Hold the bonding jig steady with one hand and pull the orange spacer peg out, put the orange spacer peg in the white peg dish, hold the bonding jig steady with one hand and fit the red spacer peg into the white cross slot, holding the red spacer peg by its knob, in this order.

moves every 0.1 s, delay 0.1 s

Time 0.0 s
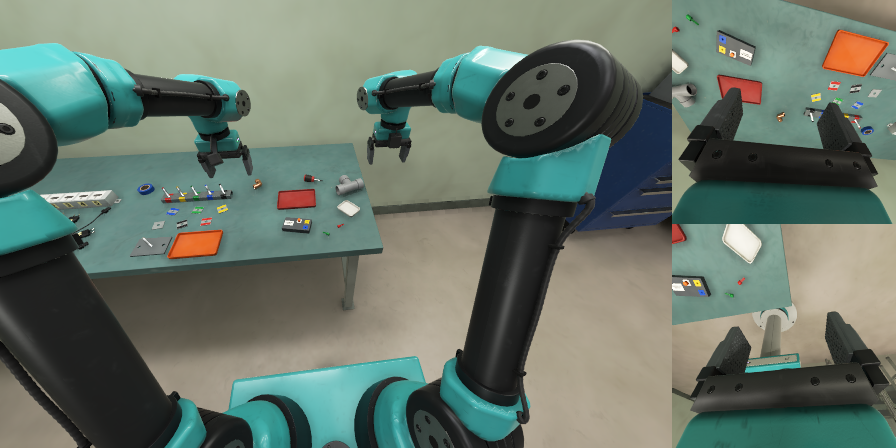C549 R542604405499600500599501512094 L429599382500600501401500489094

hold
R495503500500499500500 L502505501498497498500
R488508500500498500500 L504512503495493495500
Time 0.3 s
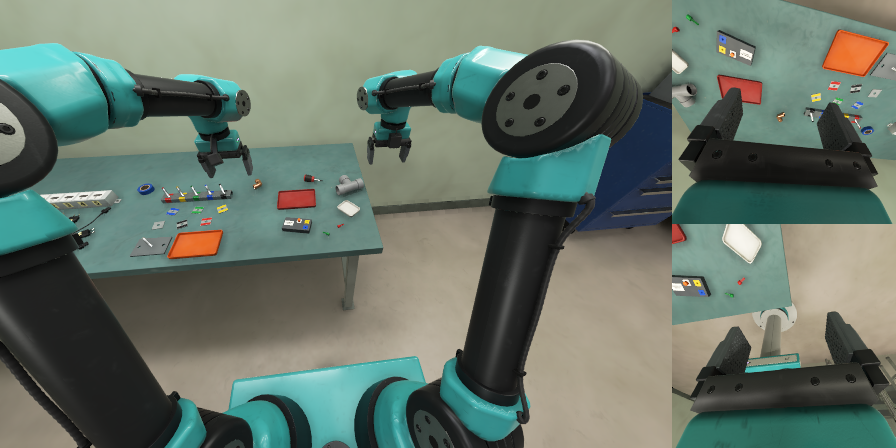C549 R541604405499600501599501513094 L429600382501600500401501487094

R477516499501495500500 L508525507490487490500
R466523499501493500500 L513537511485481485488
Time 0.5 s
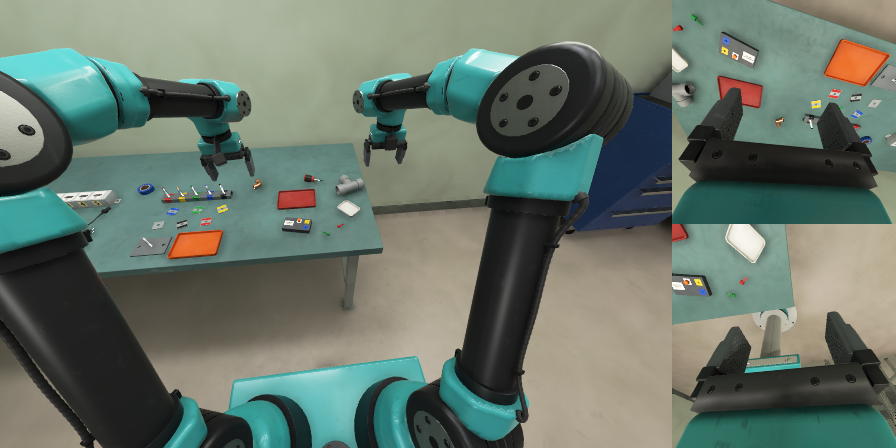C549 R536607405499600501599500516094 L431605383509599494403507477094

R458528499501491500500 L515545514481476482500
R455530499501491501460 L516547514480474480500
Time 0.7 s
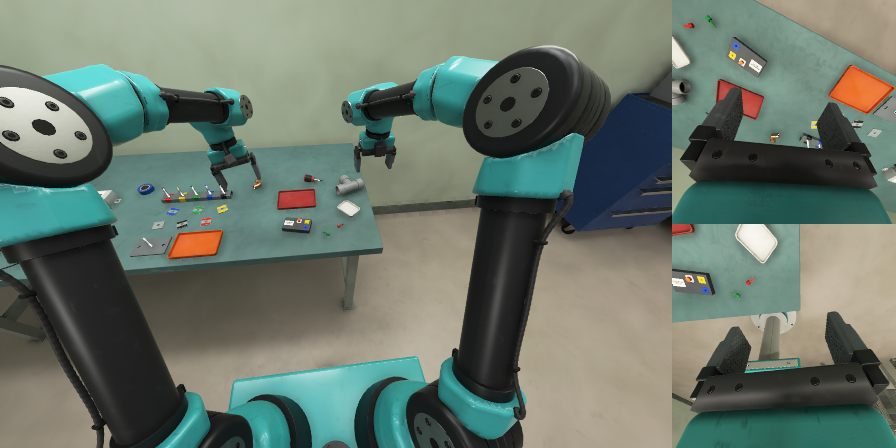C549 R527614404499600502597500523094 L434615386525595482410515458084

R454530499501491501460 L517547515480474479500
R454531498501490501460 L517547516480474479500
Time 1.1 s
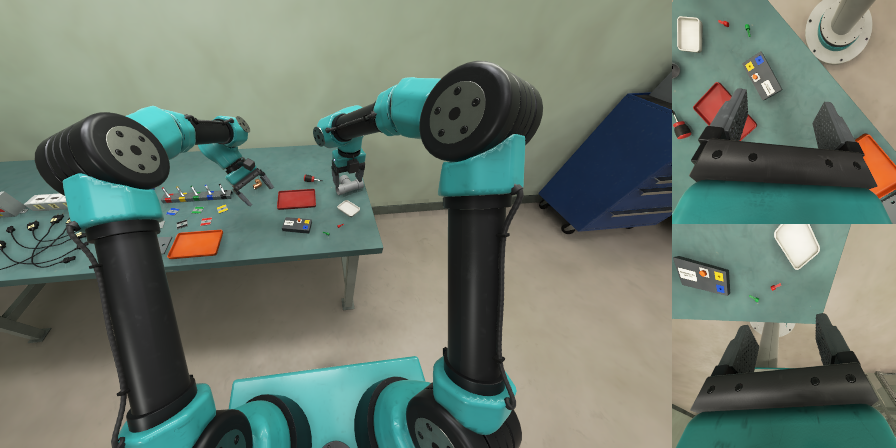C549 R507627403498600503593501537063 L442636393561574473441520422082

R454530499501491500465 L516545516480474480500
R454530499501490501500 L516543514481474480500
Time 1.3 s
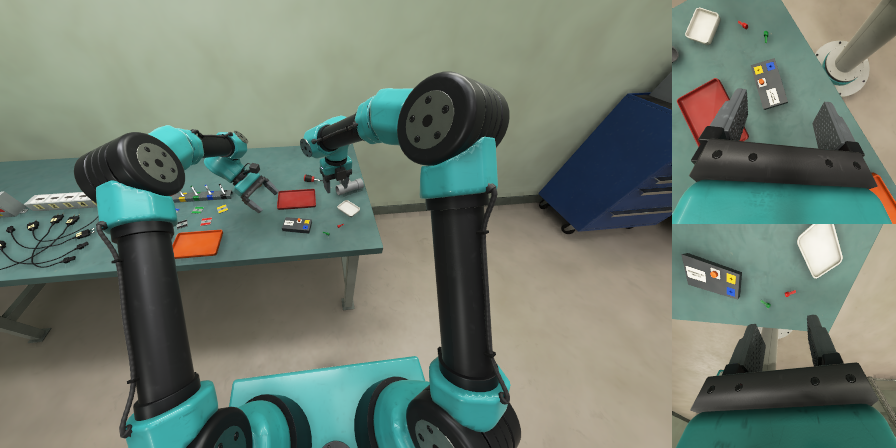C549 R494636403498600503589500545040 L446648398580556478465513407082

R454531499501490501500 L515539510483477482500
R454532498501491501500 L514535505486482486500
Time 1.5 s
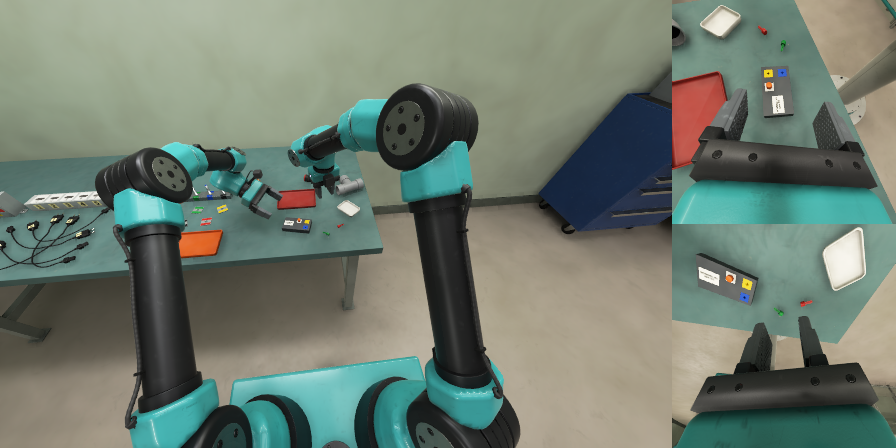C549 R486641403497600504587500550028 L449655399588546484479506403082

R458531498502491501500 L511525501492489492500
R463532499502491501500 L507516500497495497500
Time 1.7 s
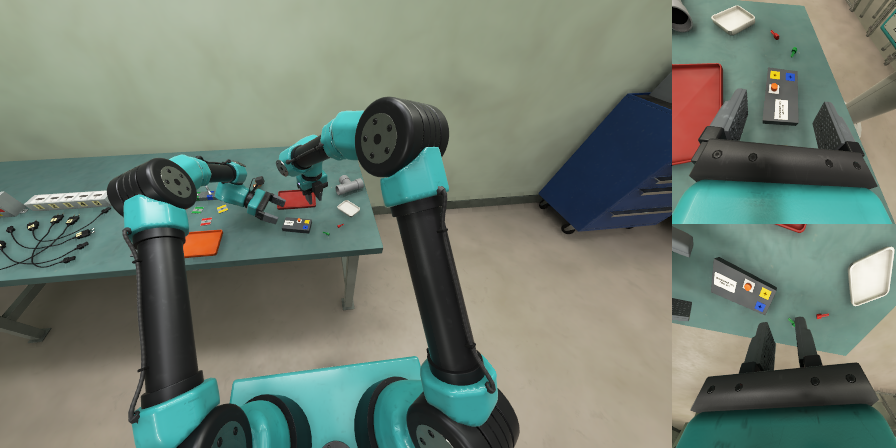C549 R477648402497600505583500556028 L451661400592538489488500401082

R472532500501493501500 L503508500499498499500
R480533500500495500500
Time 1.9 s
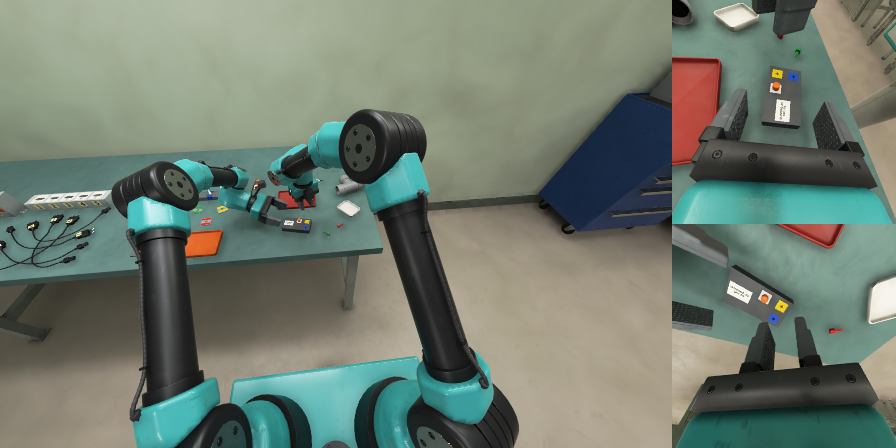C549 R470655402496600505580500560028 L452663400592537490489500401082

R488526500500497500500
R493516500
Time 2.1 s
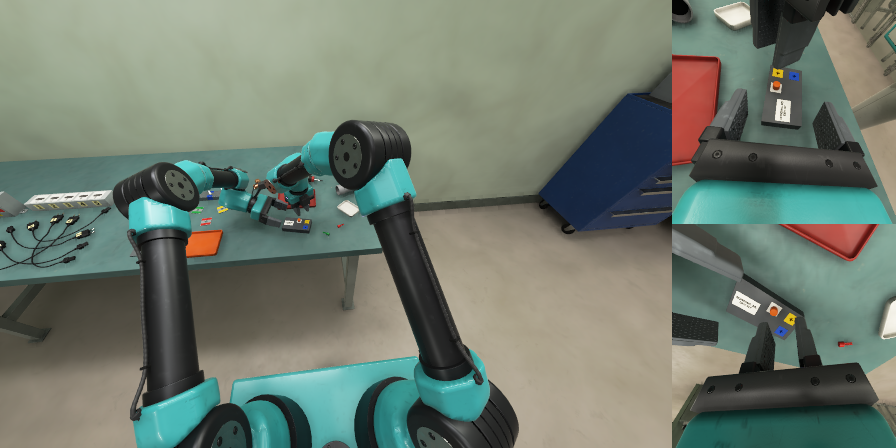C549 R467662402496600505578500563028 L452663400592537490489500401082

R497507501
hold
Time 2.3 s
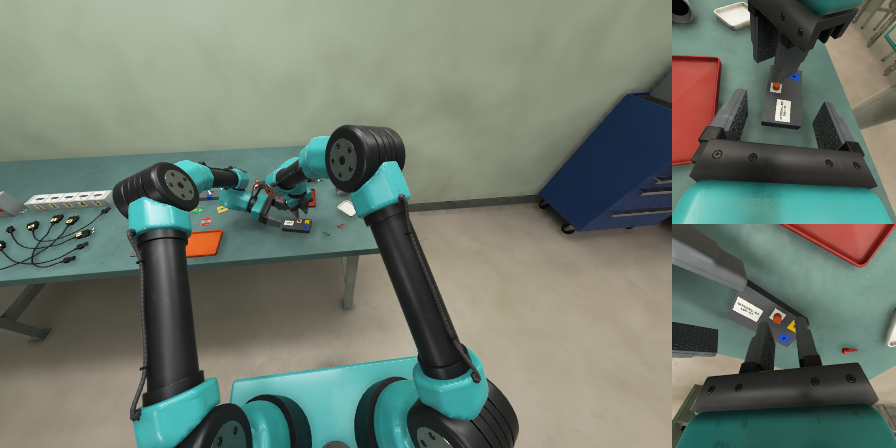C549 R466663402496600505578500563028 L452663400592537490489500401082

hold
R500500500500500500496 L500500500500500500491
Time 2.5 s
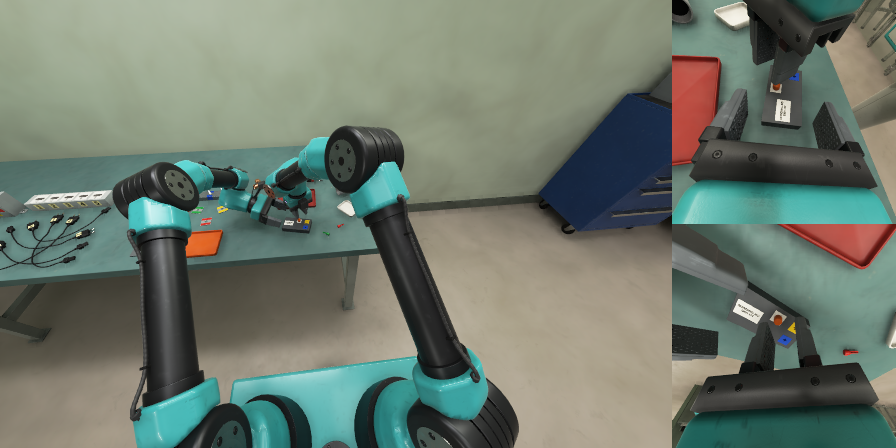C549 R466663402496600505578500563028 L452663400592537490489500401082

R499502500500498500500 L502503499
R497505500500496500500 L504506497
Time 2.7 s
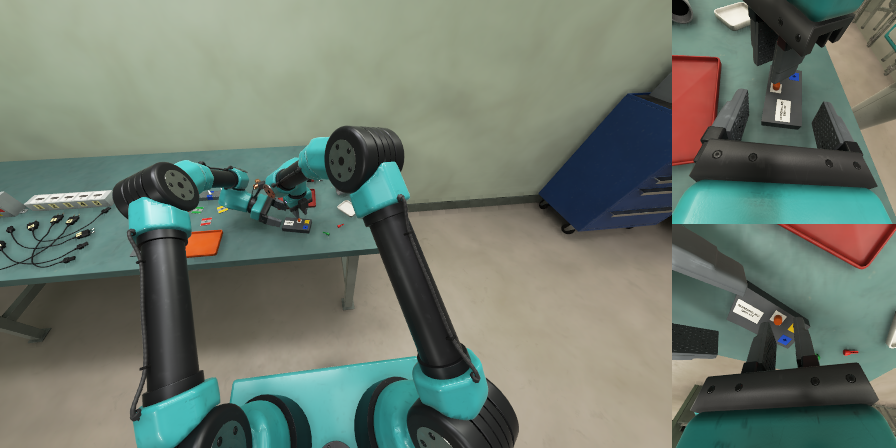C549 R466664402496600505577500564024 L452663400592537490489500401073

R494509501500493500500 L505510497
R492511502500491500500 L506514497
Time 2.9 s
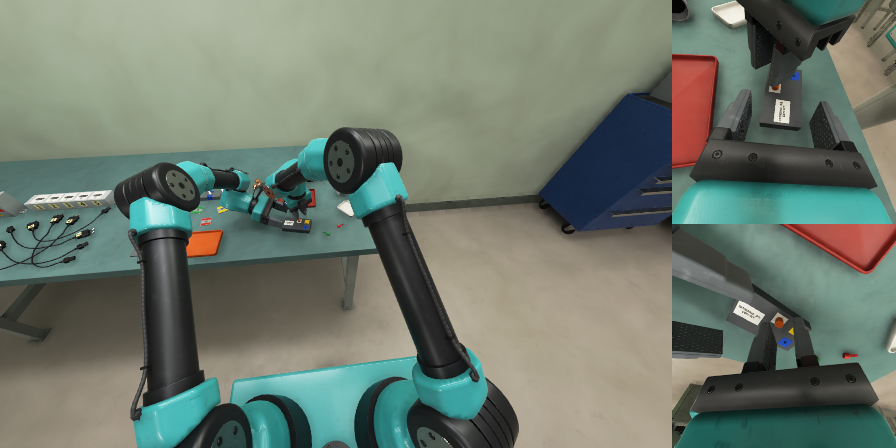C549 R465665402496600505574500567024 L454665399592537490489500401073

R492513502500492500500 L504515497
R494512501500493500500 L502514498
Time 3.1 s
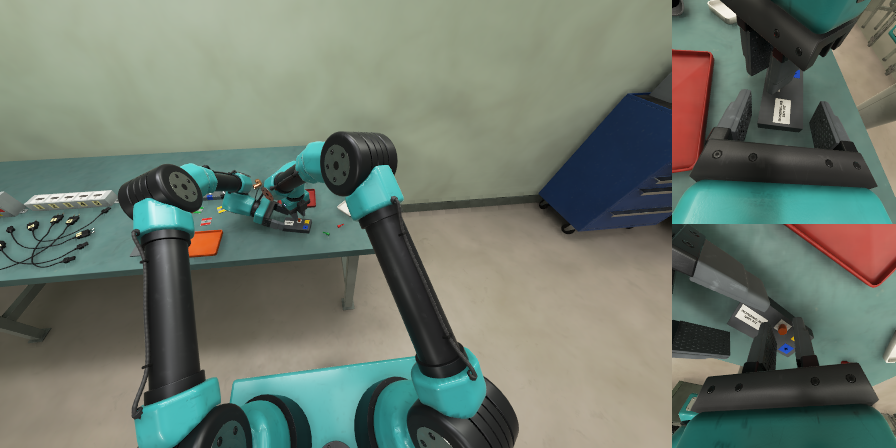C549 R463668403495600505569500572024 L455669398592537490489500401073

R497510501 L500510500
R499508501 L500506501501500500472
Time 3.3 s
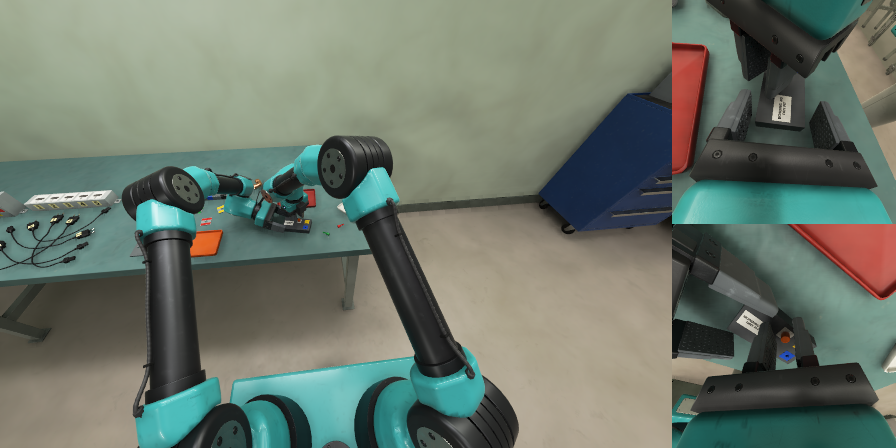C549 R462671403495600504567500574024 L455671398592537490489500401073

R499506500
R500504500
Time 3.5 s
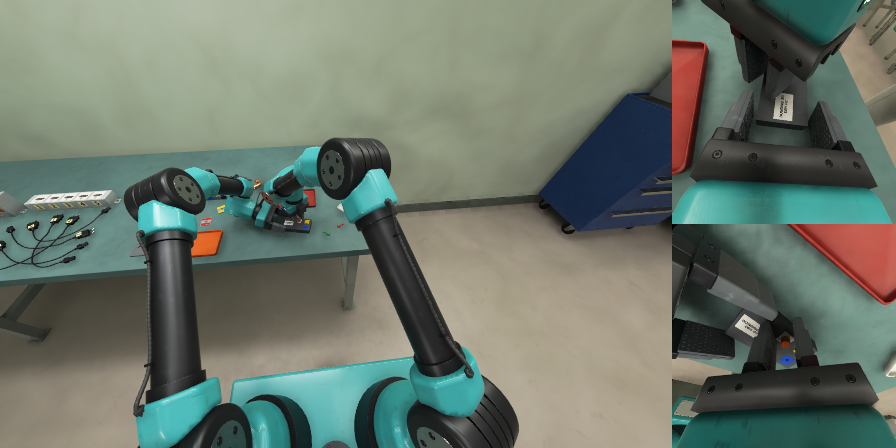C549 R462672403495600504567500574024 L455672398592537490489500401060

hold
hold
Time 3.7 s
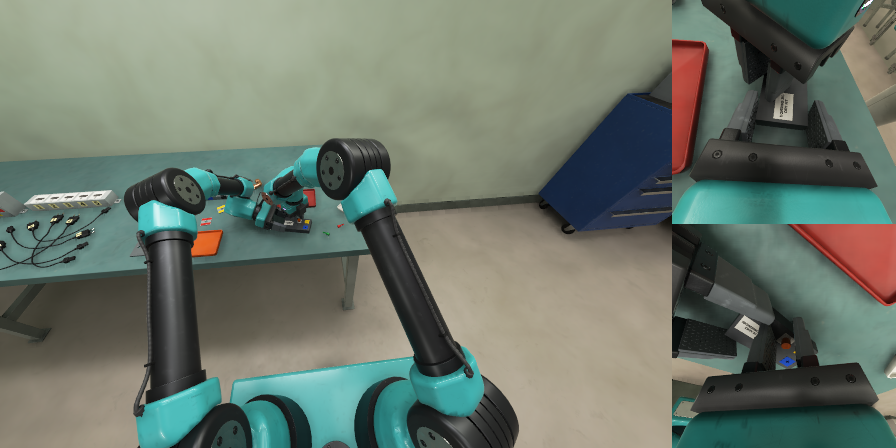C549 R462672403495600504567500574024 L455672398592537490489500401060

R500500499500500500492
R500498499500500500476
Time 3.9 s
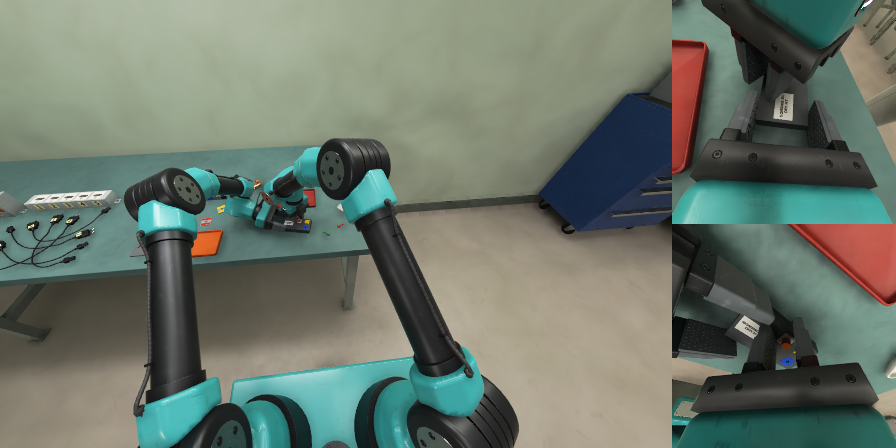C549 R462672403495600504567500574018 L455672398592537490489500401059

hold
hold
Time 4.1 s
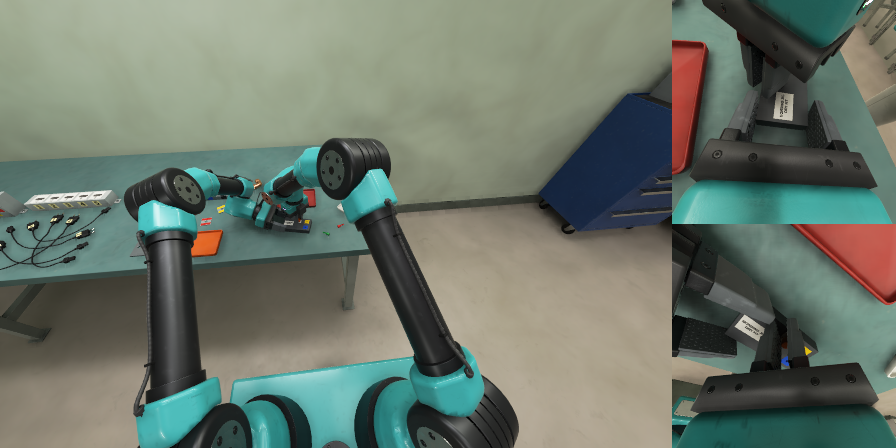C549 R462672403495600504567500574011 L455672398592537490489500401059

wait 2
R500498500
R500497500
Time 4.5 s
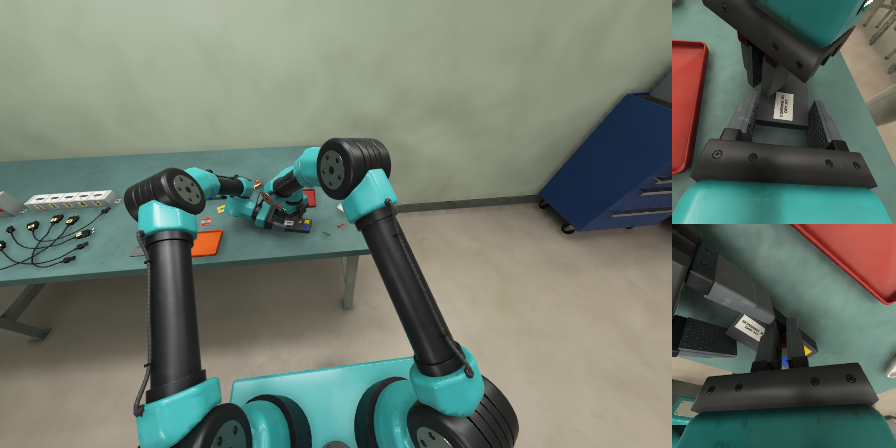C549 R462672403495600504567500574011 L455672398592537490489501401059

R500495500
R500493500
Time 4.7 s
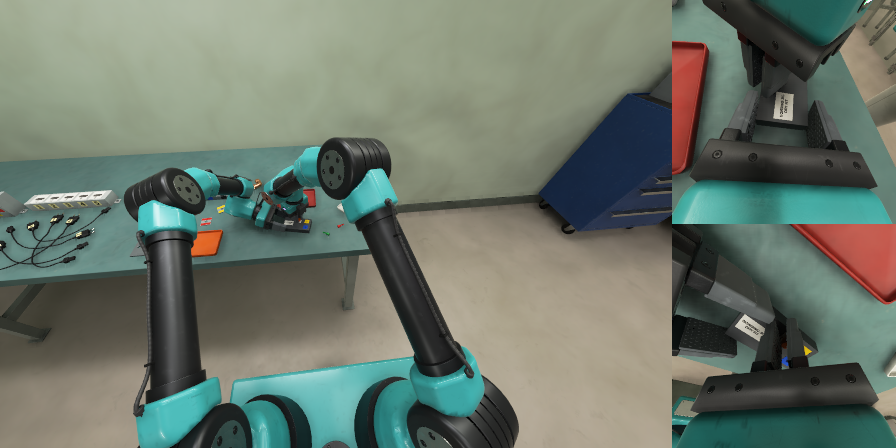C549 R462671403495600504567500574011 L455672398592537490489501401059

R500490500
R500489499
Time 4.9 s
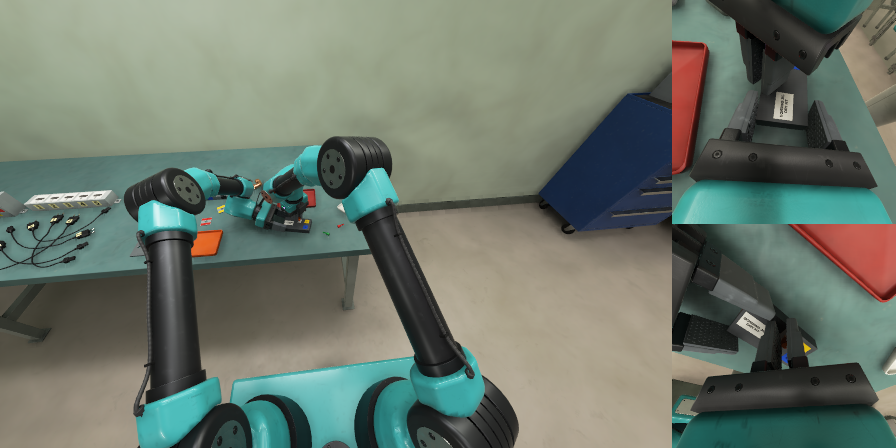C549 R462669403495600504567500574011 L455672398592537490489500401059

R500488499
R500489500
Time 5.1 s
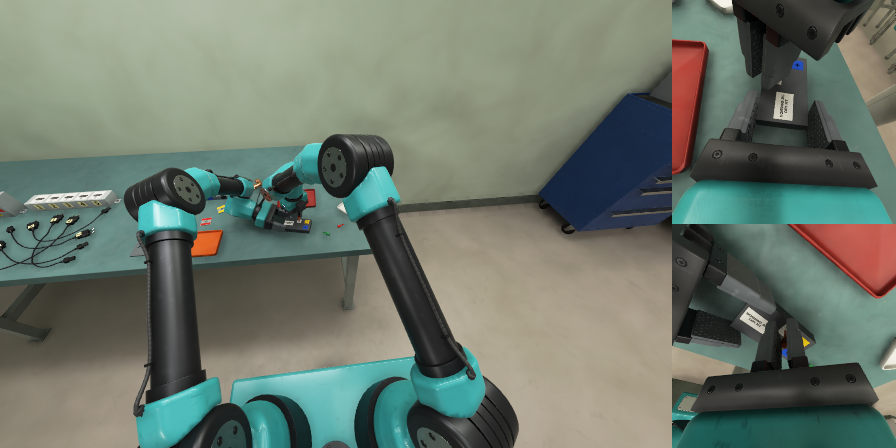C549 R462666402495600504567500574011 L455672398592537490489500401059

R499492501
R499496500
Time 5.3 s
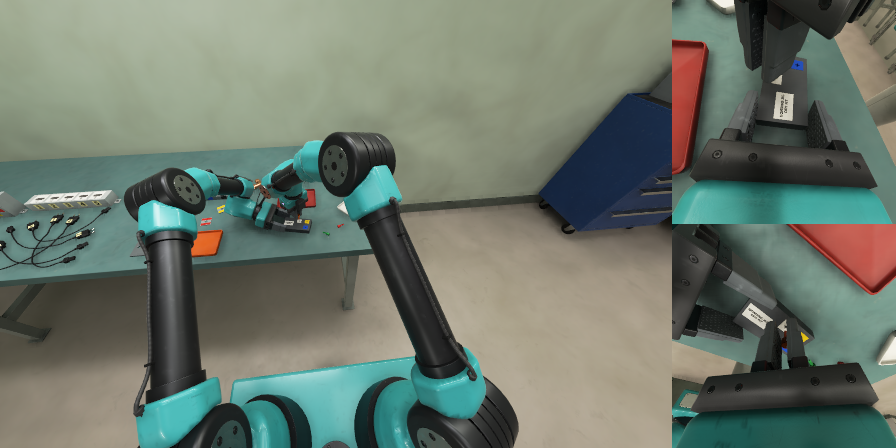C549 R462664403495600504567500574011 L455672398592537490489500401059

hold
hold
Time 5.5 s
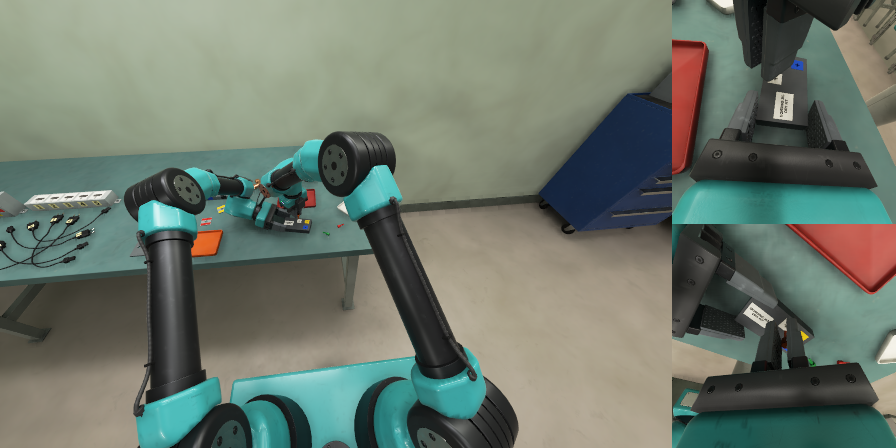C549 R462664403495600504567500574011 L455672398592537490489500401059

hold
R505497502500499500500
R513494505
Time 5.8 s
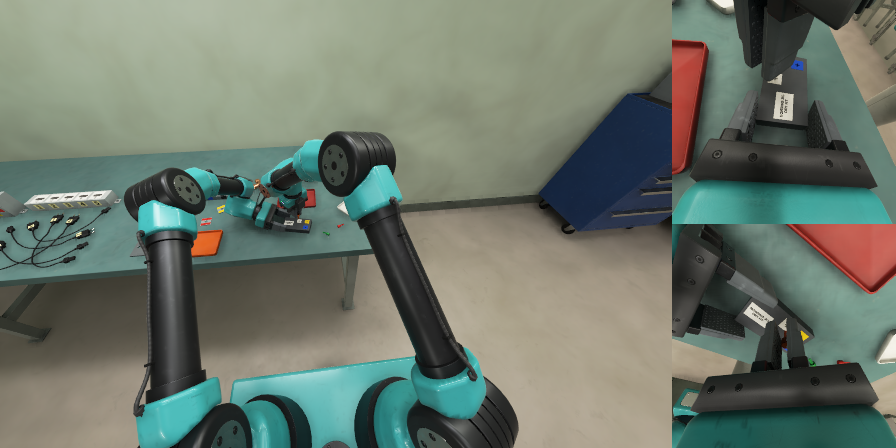C549 R463664403495600504566500575011 L455672398592537490489500401059

R525493510500497500500
R536493514500495500500
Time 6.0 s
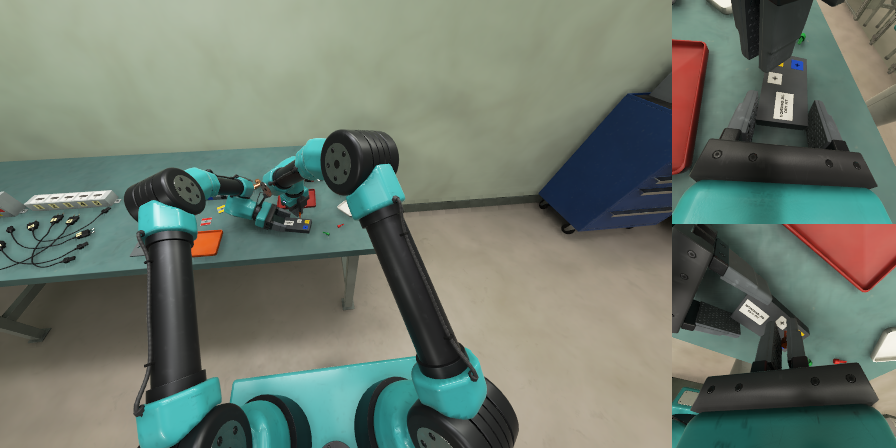C549 R468662405495600504565500576011 L455672398592537490489500401059

R544496517500493500500
R548499519500491500500
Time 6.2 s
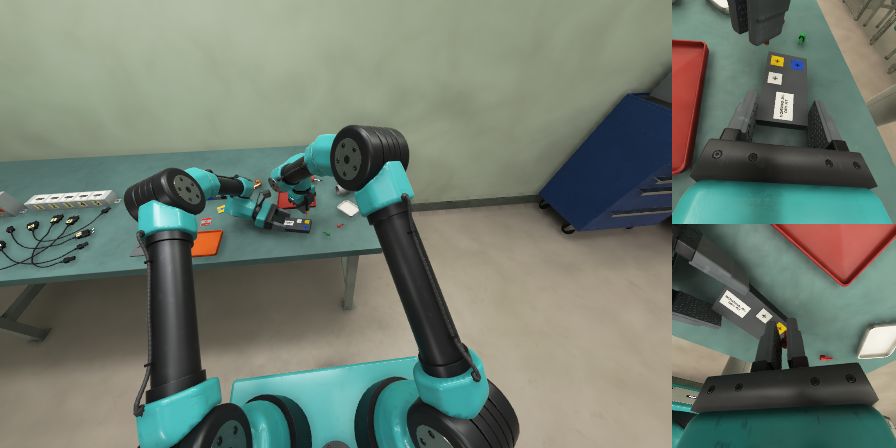C549 R475661408495600504562500578011 L455672398592537490489500401059

R549500520500491500500
R549500520500491500500
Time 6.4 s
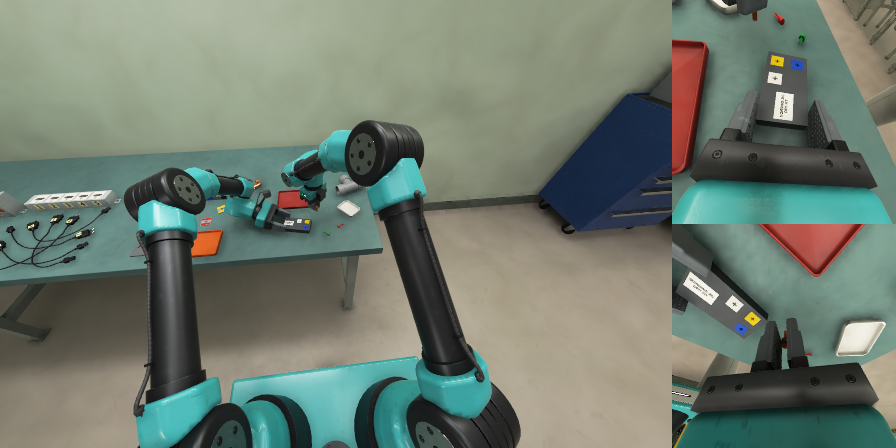C549 R488661413494600504555500583011 L455672398592537490489500401059

R548501519500491500500
R545503518500491500500
